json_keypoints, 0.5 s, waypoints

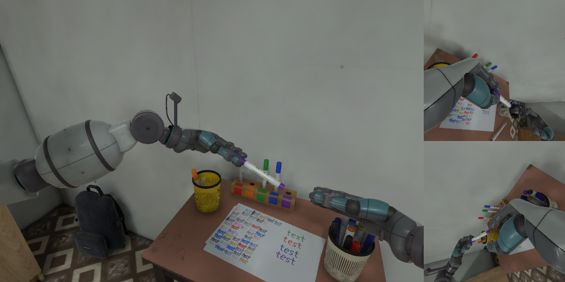R 640 -246 248, -11 99 0, 81 9 -57, 39, tips 21 28 154, 33 88 154, 9 88 154. L 652 -18 259, 16 -94 -31, -86 -29 43, 4, tips 21 -43 154, 35 -67 156, 9 -66 154. Base. Camera 182 -328 595, 68 58 -45, 64 -77 -2
{"right": {"points": [653.7, -364.7, 248.3, 615.8, -248.3, 265.5, 664.1, -242.7, 231.3], "thumb": [21.1, 28.0, 153.6], "index": [33.3, 87.9, 154.2], "middle": [8.8, 87.8, 154.0]}, "left": {"points": [632.9, 94.6, 296.1, 641.5, -21.3, 263.7, 661.8, -14.5, 253.7], "thumb": [20.6, -42.6, 153.6], "index": [35.1, -67.1, 156.1], "middle": [8.9, -66.2, 154.3]}, "base": [0.0, 0.0, 0.000]}

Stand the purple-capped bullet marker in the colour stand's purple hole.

{"right": {"points": [653.6, -364.4, 248.4, 615.7, -247.9, 265.5, 664.1, -242.4, 231.3], "thumb": [21.2, 28.1, 153.6], "index": [33.3, 87.6, 154.3], "middle": [8.8, 87.4, 154.0]}, "left": {"points": [669.1, 65.0, 335.5, 681.7, -32.4, 265.8, 699.5, -24.7, 261.2], "thumb": [22.5, -58.4, 148.6], "index": [32.1, -56.4, 152.1], "middle": [8.0, -60.7, 151.4]}, "base": [0.0, 0.1, 0.000]}
